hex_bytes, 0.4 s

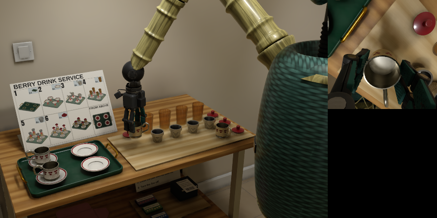R -119 682 1426, 0 100 0, 59 0 81, 56. Base. Camera 809, 0 39 92, 100 0 0

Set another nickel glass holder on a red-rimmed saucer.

A8A57E7EF80A8034768C9800800800
